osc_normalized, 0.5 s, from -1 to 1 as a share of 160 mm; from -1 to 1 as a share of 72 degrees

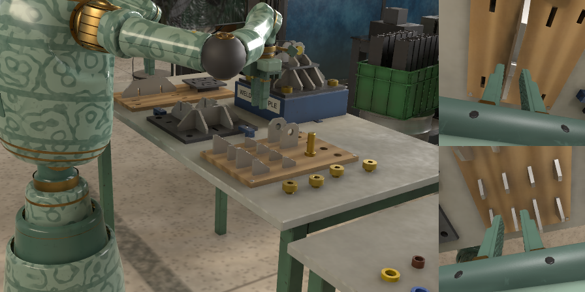R 448 -344 981, -1 -1 -100, 0 -100 1, 24. L 462 351 923, 0 0 -100, 0 -100 0, 23. Base. Camera -385 -1453 1376, 51 79 -35, 85 -53 2

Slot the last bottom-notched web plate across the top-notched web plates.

[0.000, 0.000, 0.000, 0.000, 0.000, 0.000, 0.56, -0.008, -0.009, -0.264, 0.000, 0.000, 0.000, 0.58, 0.000, 0.000, 0.000]
